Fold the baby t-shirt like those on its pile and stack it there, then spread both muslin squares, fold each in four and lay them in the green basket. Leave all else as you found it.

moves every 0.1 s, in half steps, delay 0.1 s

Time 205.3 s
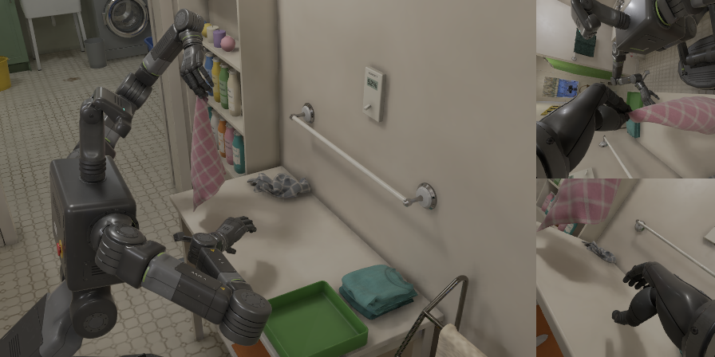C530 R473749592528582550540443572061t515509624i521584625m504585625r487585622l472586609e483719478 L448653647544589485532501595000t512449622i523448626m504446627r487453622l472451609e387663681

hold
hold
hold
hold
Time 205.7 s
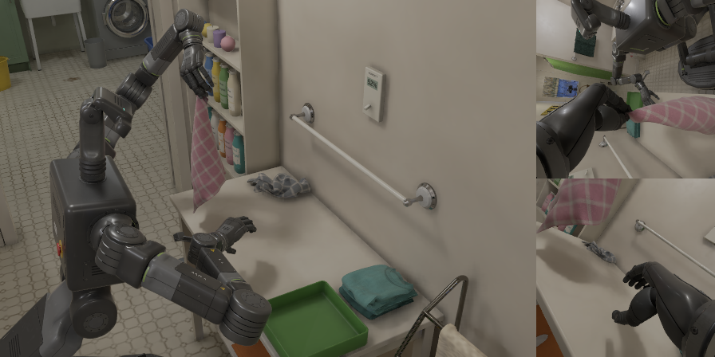C530 R473749592528582550540443572061t515509624i521584625m504584625r487585622l472586609e483719478 L448653647544589485532501595000t512449622i523448626m504446627r487453622l472451609e387663681

hold
hold
hold
hold
hold
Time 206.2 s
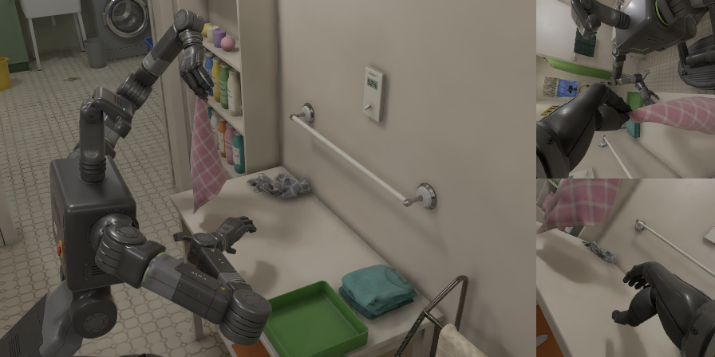C530 R473749592528582550540443572061t515509624i521584625m504584625r487585622l472586609e483719478 L448653647544589485532501595000t512449622i523448626m504446627r487453622l472451609e387663681

hold
hold
hold
hold
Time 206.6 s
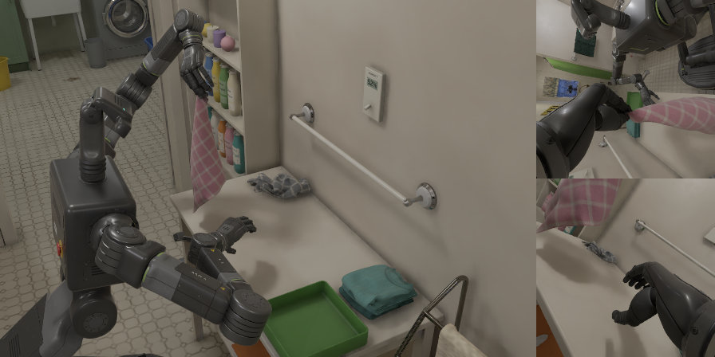C530 R473749592528582550540443572061t515509624i521584625m504584625r487585622l472586609e483719478 L448653647544589485532501595000t512449622i523448626m504446627r487453622l472451609e387663681

hold
hold
hold
hold
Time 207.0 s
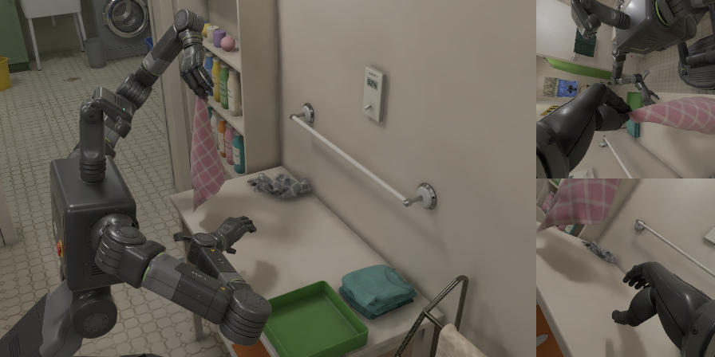C530 R473749592528582550540443572061t515509624i521584625m504584625r487585622l472586609e483719478 L448653647544589485532501595000t512449622i523448626m504446627r487453622l472451609e387663681

hold
hold
hold
hold
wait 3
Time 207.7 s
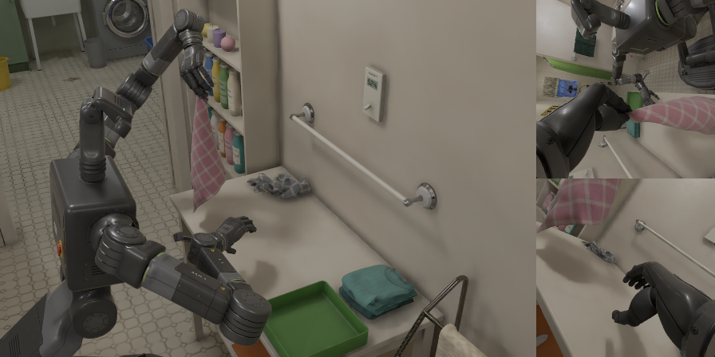C530 R473749592528582550540443572061t515509624i521584625m504584625r487585622l472586609e483719478 L448653647544589485532501595000t512449622i523448626m504446627r487453622l472451609e387663681

hold
hold
hold
hold
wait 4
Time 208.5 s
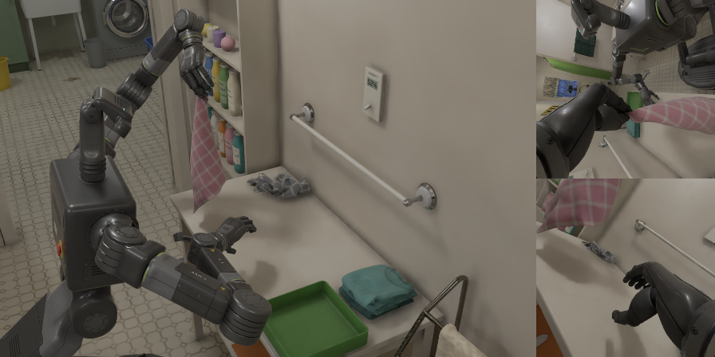C530 R473749592528582550540443572061t515509624i521584625m504584625r487585622l472586609e483719478 L448653647544589485532501595000t512449622i523448626m504446627r487453622l472451609e387663681

hold
hold
hold
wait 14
L498512498502508498500
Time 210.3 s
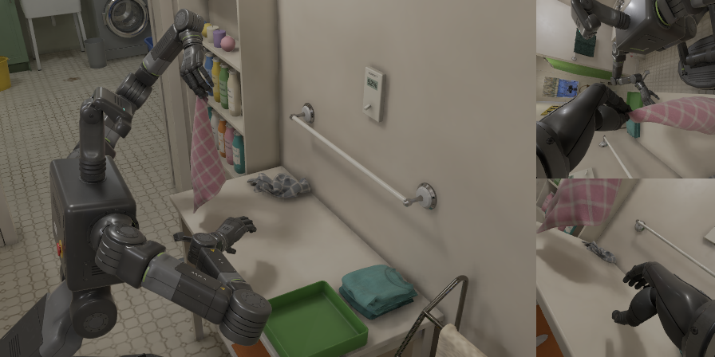C530 R473749592528582550540443572061t515509624i521584625m504585625r487585622l472586609e483719478 L448653647544589485532501595000t512449622i523448626m504446627r487453622l472451609e387663681

L499526496504514499500
L501532494506516499500
L502530492506516499500
L502530490506516499500
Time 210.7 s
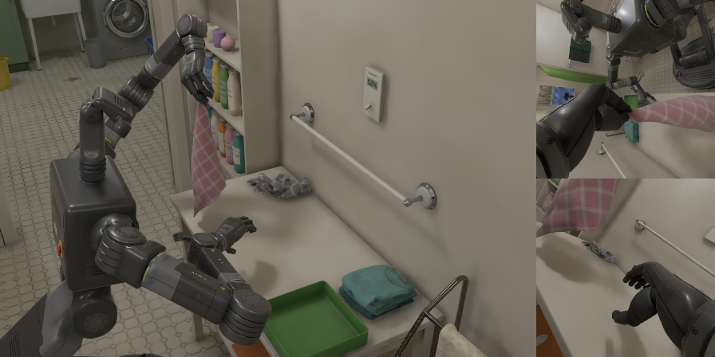C530 R473750592528582550540443572061t515509624i521584625m504584625r487585622l472586609e483719478 L449658647543589484540497591000t512449622i523448626m504446627r487453622l472451609e388666681

L502528490504516499500
L502526488504516499500
L502524488504516499500
L505520487506516499500e511502496
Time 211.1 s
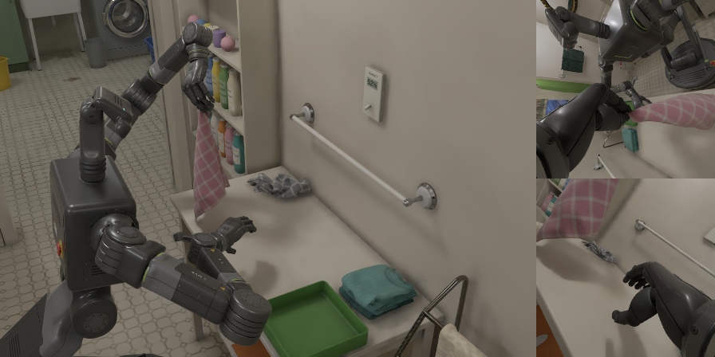C530 R473749592528582550540443572061t515509624i521584625m504584625r487585622l472586609e483719478 L449664645542589482551494586000t512450622i523448626m504446627r487453622l472451609e390669682

L505518487506516499500e509500496
L505514487506516499500
L505512487504516499500
L505510485504512499500
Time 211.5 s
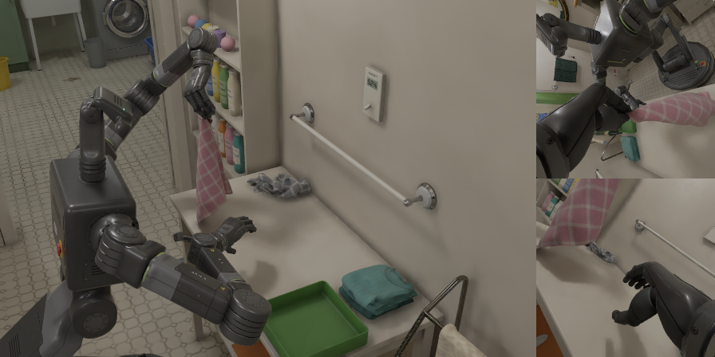C530 R473749592528582550540443572061t515509624i521584625m504584625r487585622l472586609e483719478 L451668642540590481560490579000t512449622i523448626m504446627r487453622l472451609e392669681

L506508483504510499500
L506508481502508498500
L506506481502506498500
L506506479502506498500
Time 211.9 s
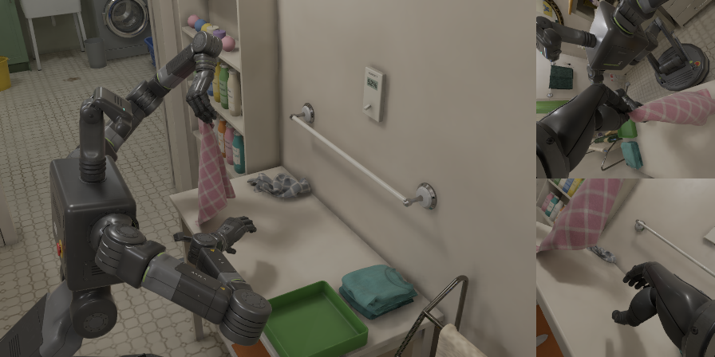C530 R473750592528582550540443572061t515509624i521584625m504584625r487585622l472586609e483719478 L452671639539590480566488574000t512449622i523448626m504446627r487453622l472451609e395670680

L509506475504508499500
L510506473504508499500
L510504473502506498500
L512504474502506498500
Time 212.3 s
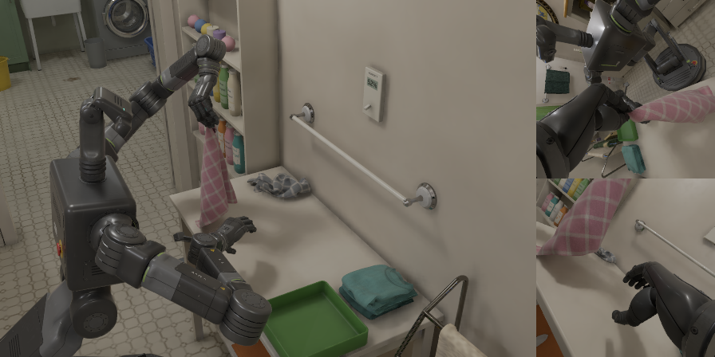C530 R473749592528582550540443572061t515509624i521584625m504584625r487585622l472586609e483719478 L454672634539590480569486571000t512449622i523448626m504446627r487453622l472451609e398670678

L512504472502506498500e517492487
L512502470502506498500
L511500468504508499500
L513500468504508499500
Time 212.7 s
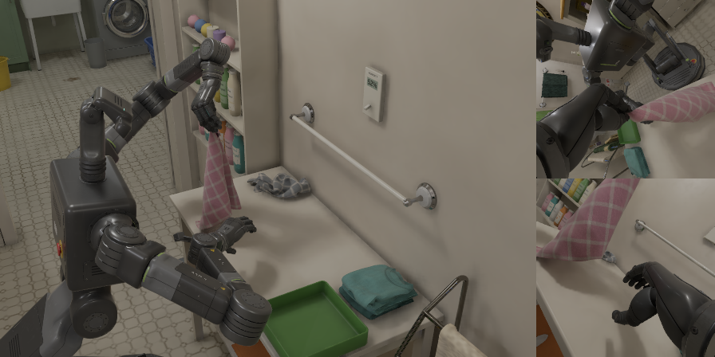C530 R473749592528582550540443572061t515509624i521584625m504584625r487585622l472586609e483719478 L457673629539590480572484568000t512449622i523448626m504446627r487453622l472451609e402669676

L512500470502506498500
L508498481
L502498492500502500500
hold
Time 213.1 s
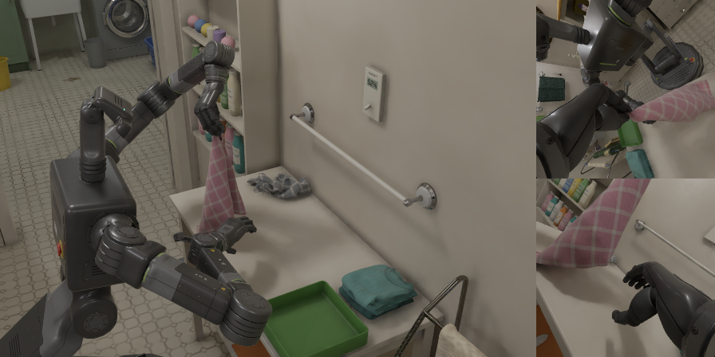C530 R473749592528582550540443572061t515509624i521584625m504584625r487585622l472586609e483719478 L460674624538590480574483565000t512449622i523448626m504446627r487453622l472451609e406668673

hold
hold
hold
hold
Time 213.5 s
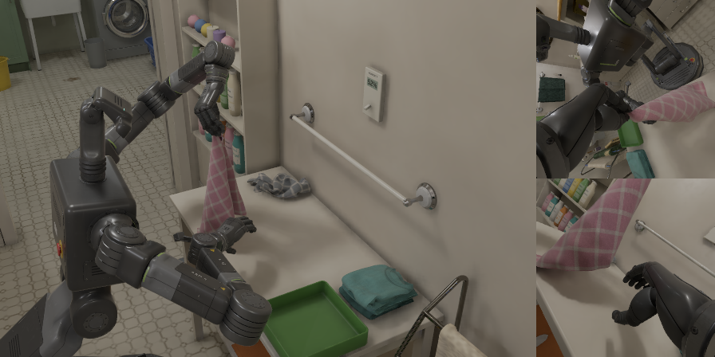C530 R473749592528582550540443572061t515509624i521584625m504584625r487585622l472586609e483719478 L460674624538590480574483565000t512449622i523448626m504446627r487453622l472451609e406668673

L496498501
hold
hold
hold
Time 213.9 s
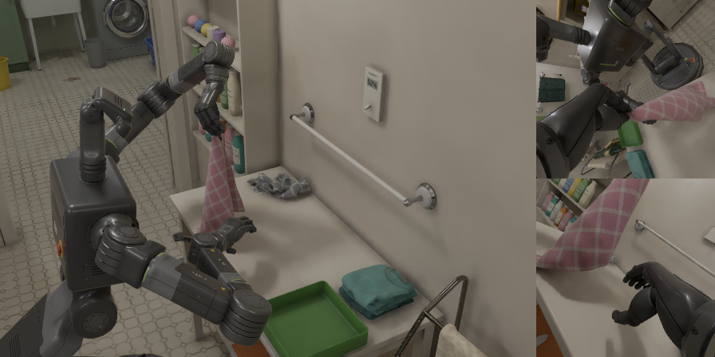C530 R473749592528582550540443572061t515509624i521584625m504584625r487585622l472586609e483719478 L460674624538590480574483565000t512449622i523448626m504446627r487453622l472451609e406668673

hold
hold
hold
hold
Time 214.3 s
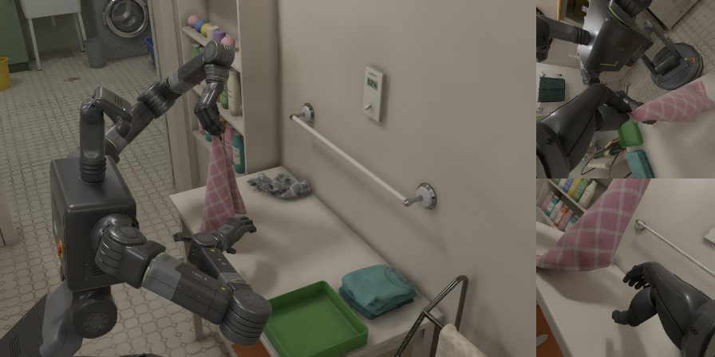C530 R473749592528582550540443572061t515509624i521584625m504584625r487585622l472586609e483719478 L460674624538590480574483565000t512449622i523448626m504446627r487453622l472451609e406668673

hold
hold
hold
L498498500
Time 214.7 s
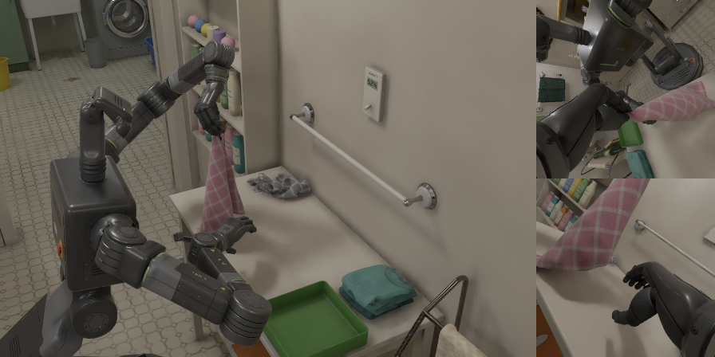C530 R473749592528582550540443572061t515509624i521584625m504585625r487585622l472586609e483719478 L460674624538590480574483565000t512449622i523448626m504446627r487453622l472451609e406668673

hold
hold
hold
hold
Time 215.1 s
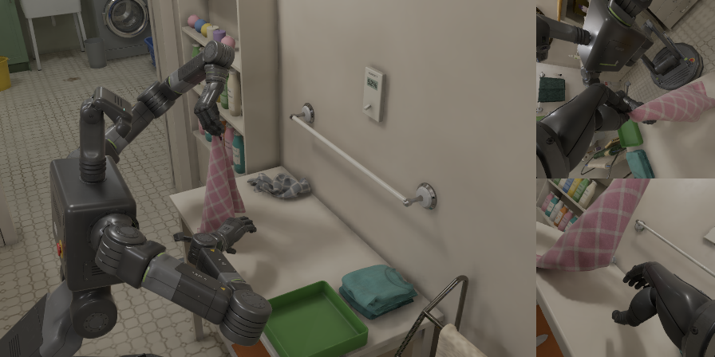C530 R473749592528582550540443572061t515509624i521584625m504584625r487585622l472586609e483719478 L460674624538590480574483565000t512449622i523448626m504446627r487453622l472451609e406668673

hold
hold
hold
hold
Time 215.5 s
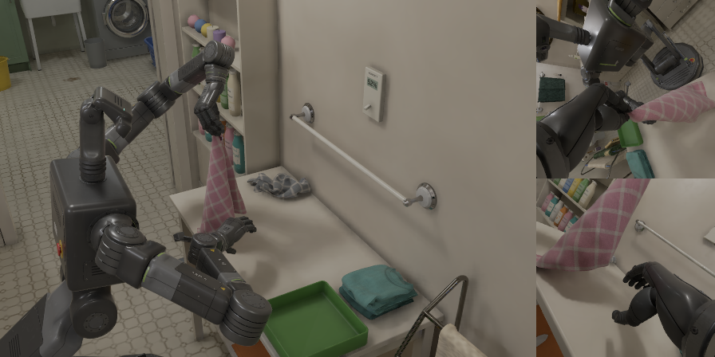C530 R473749592528582550540443572061t515509624i521584625m504584625r487585622l472586609e483719478 L460674624538590480574483565000t512449622i523448626m504446627r487453622l472451609e406668673

hold
hold
hold
hold
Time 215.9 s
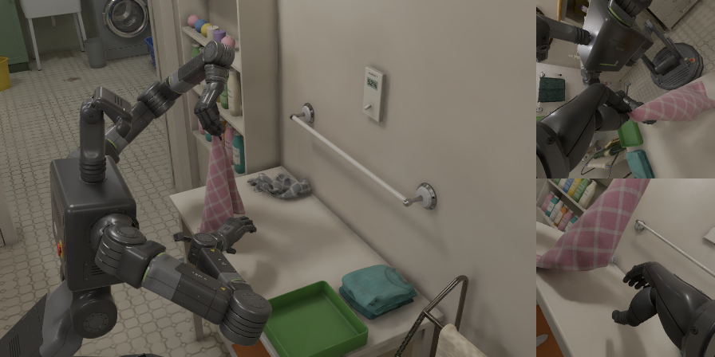C530 R473749592528582550540443572061t515509624i521584625m504584625r487585622l472586609e483719478 L460674624538590480574483565000t512449622i523448626m504446627r487453622l472451609e406668673

hold
hold
hold
hold
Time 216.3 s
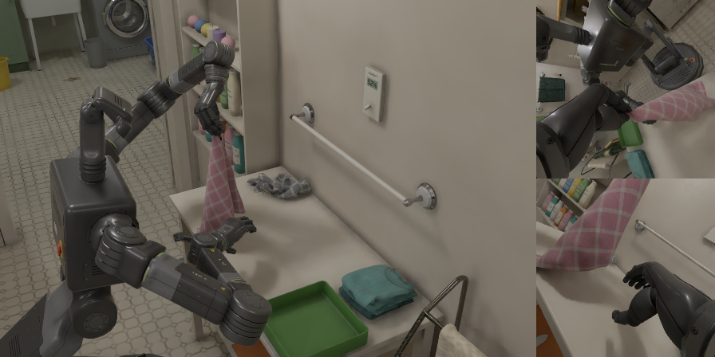C530 R473749592528582550540443572061t515509624i521584625m504584625r487585622l472586609e483719478 L460674624538590480574483565000t512449622i523448626m504446627r487453622l472451609e406668673

hold
R516496511499486506500t500502500i500499500r500498500l500499500
R534494521495474513500t500507500i500496500m500499500r500496500l500497500
R544490525494468517500t500503500i500497500m500498500r500498500
R539490527494468519500t500504500i500497500r500496500l500496500
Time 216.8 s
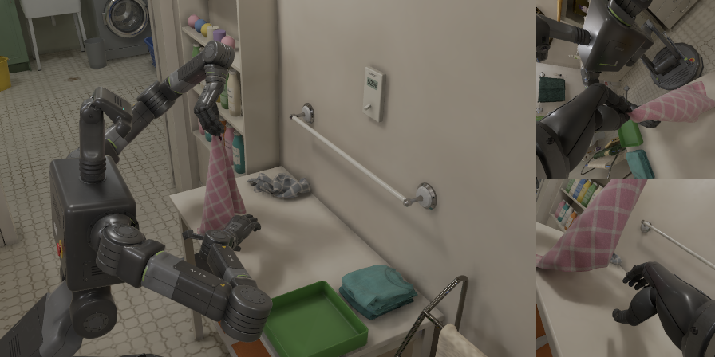C530 R478749596514585550532448579055t515513624i521581625m504584625r487582622l472584609e485711476 L460674624538590480574483565000t512449622i523448626m504446627r487453622l472451609e406668673

R536488526496468518500t500512499i499493500m500496500
R529488526496468518500t500504500i500496500m500496500r500496500l500497500
R523488525496466518500m500495500
R517488524494468517500t500501500i500498500m500499500r500498500l501498500
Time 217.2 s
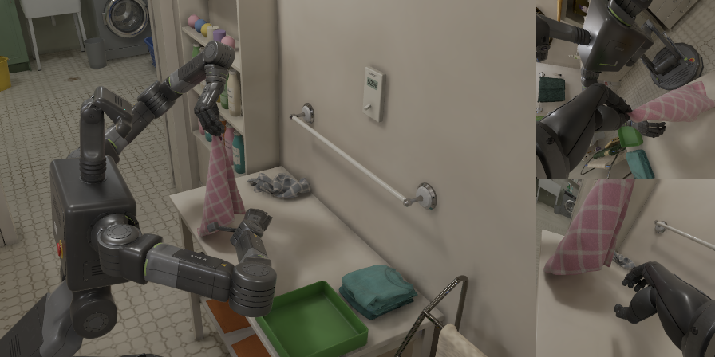C530 R483748600494587548521454586044t515519624i521576625m504580625r488578622l472580609e488699480 L460674624538590480574483565000t512449622i523448626m504446627r487453622l472451609e406668673

R512488521494470517500t500508499i500496500m500499500
R508488518492472517500t500499500i500501500r500498500l500498500
R503490517491474514500t500502500i500499500m500498500e495420591
R498492518489474514500t500497501r500498500l500498500e494452580
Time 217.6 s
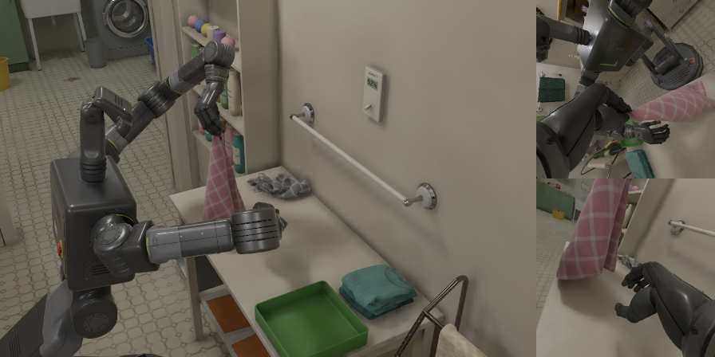C530 R485746605474587541507459591041t515521624i521575625m504578625r488576622l472578609e490674497 L460674624538590480574483565000t512449622i523448626m504446627r487453622l472451609e406668673

R494494519489474514500t500501500i500499500m499500500e496476571
R494492521489476514500t500505499i500498500m500499500r500498500l500498500e496488569
R491494523489476514500t500499500i500501500e499500565
R491494525487476514500t500503500i500499500r500498500l500498500e500512561 Le502502500
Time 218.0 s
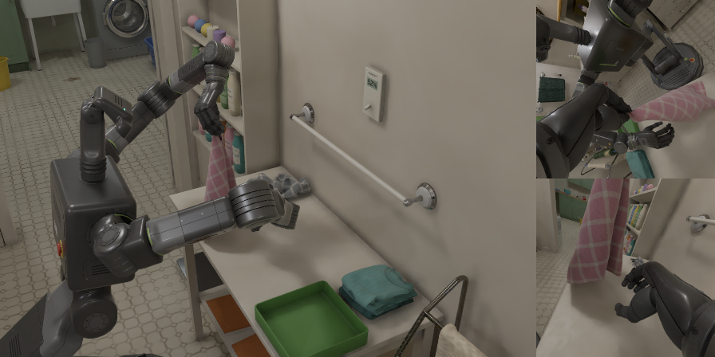C530 R484745608459587528494467594037t515524624i521573625m504577625r488574622l472576609e488667512 L460674624538590480574483565000t512449622i523448626m504446627r487453622l472451609e406668673

R490492527489474512500t500498501m500498501e500522561
R488494526489474514500t500501500i500499500m500499500e500532559
R488492528489476514500t500507499i500496500m500497500e498536557
R488496526489478512500t500501500i500501501m500499500e499542555
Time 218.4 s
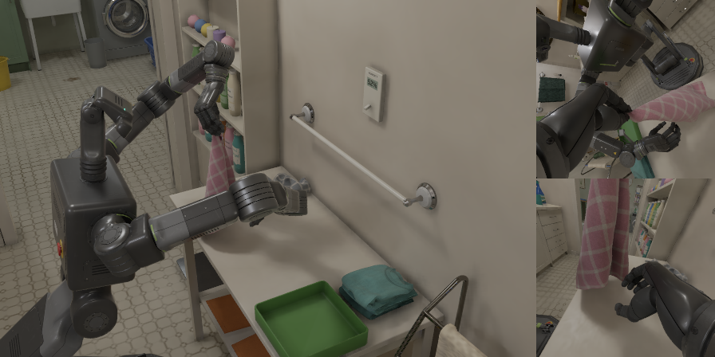C530 R482744613447584512480474594036t515523624i521573625m504575625r488573622l472575609e488670524 L460674624538590480574483565000t512449622i523448626m504446627r487453622l472451609e406668673

R492496517494486507500t500497500i500500501m500498500
Ri500501500
hold
hold
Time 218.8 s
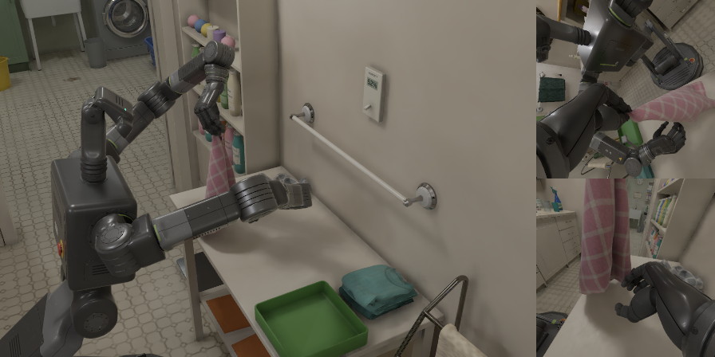C530 R481743616442582504473476593035t515522624i521572625m504573625r488573622l472575609e488675532 L460674624538590480574483565000t512449622i523448626m504446627r487453622l472451609e406668673

hold
hold
hold
hold
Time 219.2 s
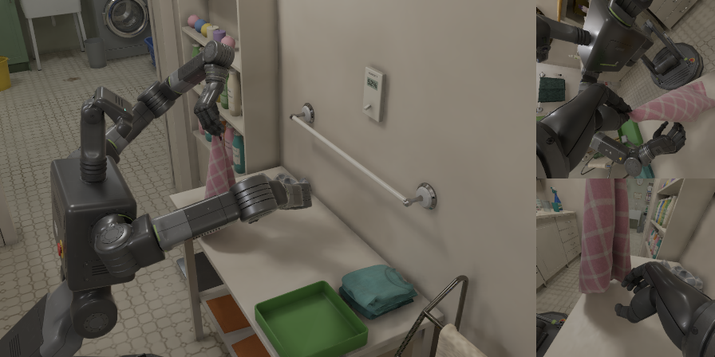C530 R481743616442582504473476593036t515522624i521572625m504573625r488573622l472575609e488675531 L460674624538590480574483565000t512449622i523448626m504446627r487453622l472451609e406668673

hold
R486494497504506501500t500499500i500501500m500501500r500501500l500501500e506502481
R475492495506514501500t500498500i500502500m500502500r500502500l500502500e511500457
R469490492508516502500e513504448
R469490493510516502500t500497500i500502500m500502500r500502500l500502500e512510443
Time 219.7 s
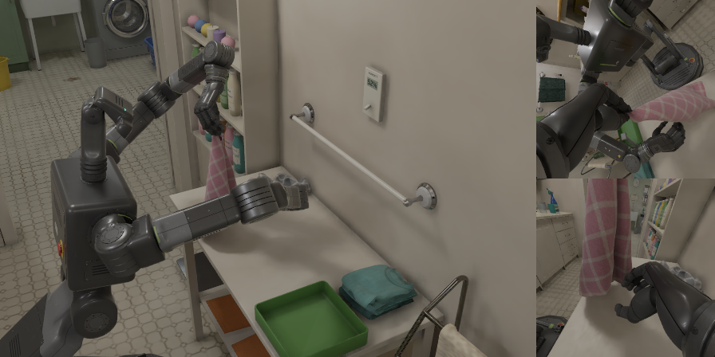C530 R478743616442581509478474594038t515521624i521573625m504574625r488574622l472576609e489675527 L460674624538590479574483565000t512449622i523448626m504446627r487453622l472451609e406668673

R469492493508516502500e510512451
R471492494508518502500t500498500i500502500m500502500r500502500l500502500e507506457
R470490496510518500500m500501500
R471492494508516500500
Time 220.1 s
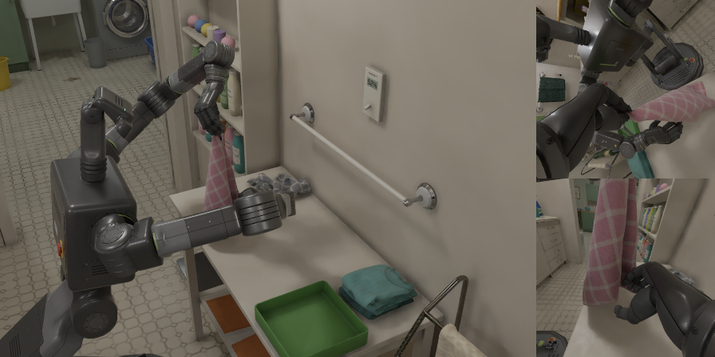C530 R472741616443580520489468594043t515518624i521575625m504576625r488576622l472578609e491676517 L460674624538590480574483565000t512449622i523448626m504446627r487453622l472451609e406668673

R480492496506510501500
hold
R498498500
hold
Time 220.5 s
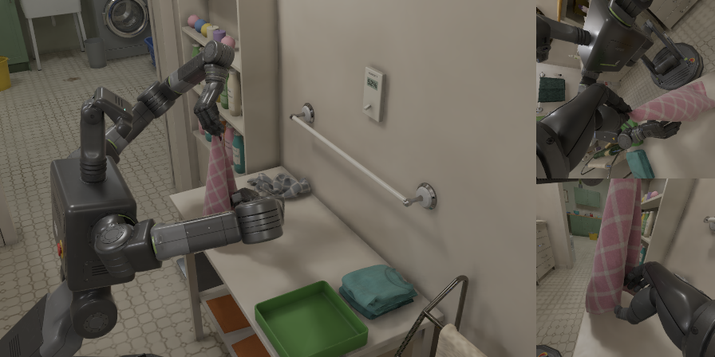C530 R468740615445578528497464593044t515518624i521576625m504576625r488577622l472578609e492677511 L460674624538590480574483565000t512449622i523448626m504446627r487453622l472451609e406668673

hold
hold
hold
R496498499
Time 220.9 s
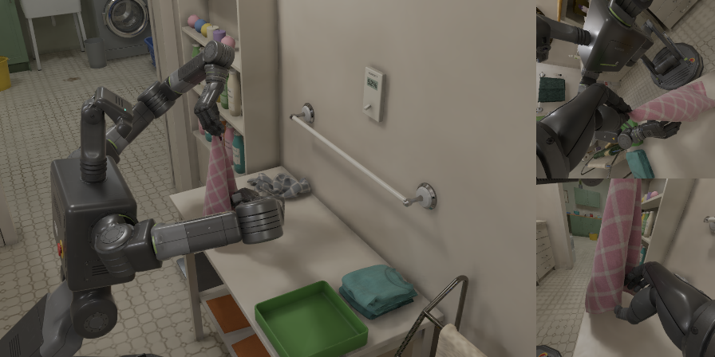C530 R468740615444578528497464593044t515518624i521576625m504576625r488577622l472578609e492677511 L460674624538590480574483565000t512449622i523448626m504446627r487453622l472451609e406668673

hold
hold
hold
hold
R492498498t500497501i500502500m500502500r500502500l500502500
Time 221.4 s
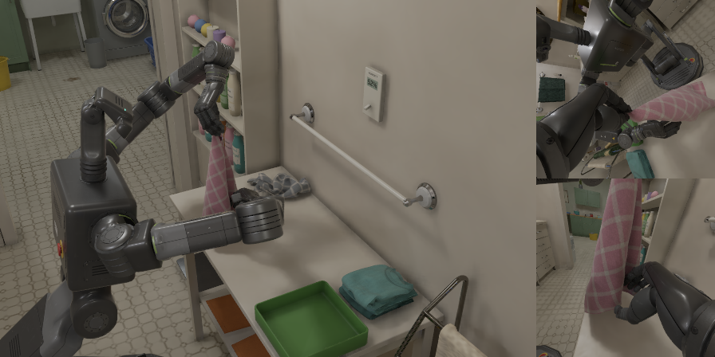C530 R468740616444578528497464593044t515518624i521576625m504576625r488577622l472578609e492677511 L460674624538590480574483565000t512449622i523448626m504446627r487453622l472451609e406668673

R486498497i500503500m500503500r500503500l500503500
R482496496t500496500i500503500m500504500r500504500l500504500
R484496497i500502500
R488496498m500501500
